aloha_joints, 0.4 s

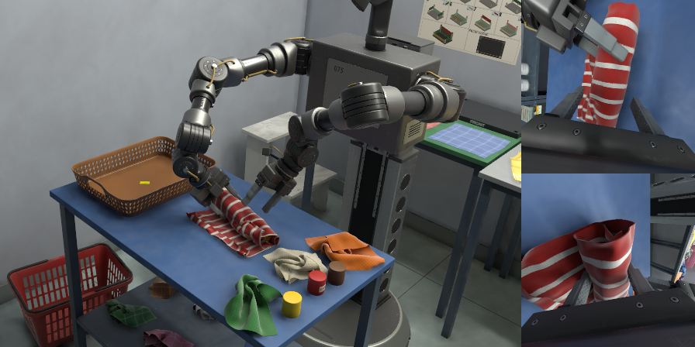R joints 90 11 -123 61 -65 56 64, 515 -125 42, -55 35 -76, -78 11 61, 60. L joints 103 0 -122 114 -46 -35 95, 494 -41 78, 47 -33 -82, -84 12 -53, 84. Torso joints 704. Base. Camera 1591 918 947, -67 -58 -47, -68 73 7
[1.790, -0.008, -2.127, 1.993, -0.801, -0.605, 1.658, 0.76, 1.579, 0.195, -2.145, 1.060, -1.139, 0.981, 1.122, 0.54, 0.704, 0.000, 0.000, 0.000]

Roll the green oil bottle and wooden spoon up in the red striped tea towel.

[1.767, -0.012, -2.139, 1.968, -0.790, -0.622, 1.631, 0.76, 1.580, 0.195, -2.145, 1.062, -1.140, 0.982, 1.122, 0.45, 0.704, 0.000, 0.000, 0.000]
